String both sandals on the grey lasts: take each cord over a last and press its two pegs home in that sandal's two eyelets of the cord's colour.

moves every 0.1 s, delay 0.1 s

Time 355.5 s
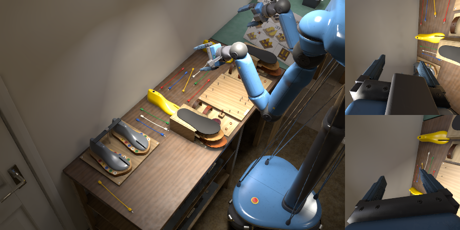C548 R598757655434557548560579488092e679784595 L534757567434557548530579446092e615784508

hold
hold
B500504500
B500512500
B501523500
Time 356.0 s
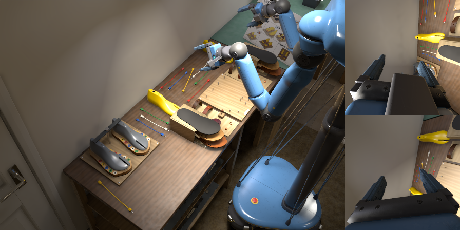C548 R598757655434557548560579488092e679784594 L533757566434557548530579446092e614784507

B501535500
B502544500
B502550499
B502552499
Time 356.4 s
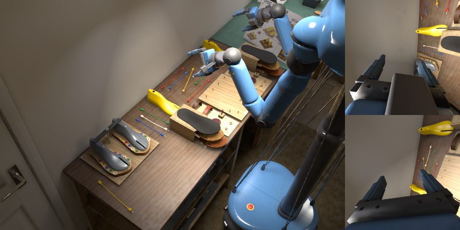C548 R588757642434557548560579488092e670784584 L524757554434557548530579446092e606784496

B501551499
B501546500
B502538500
B502529500
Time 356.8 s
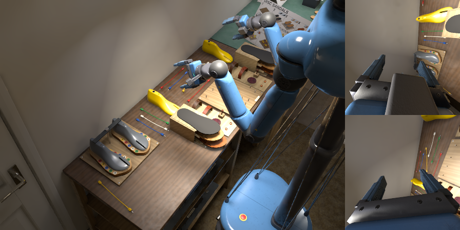C548 R574757624434557549560579488092e656784566 L509757535434557549530579447092e592784479

B501519499
hold
hold
hold
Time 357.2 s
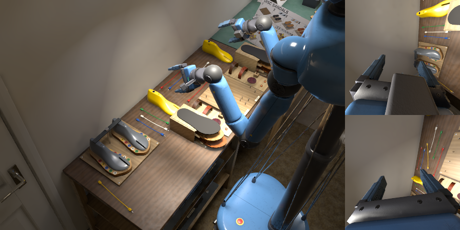C548 R569757618434557549560579488092e650784559 L504757530434558549530579447092e586784472

hold
hold
hold
hold
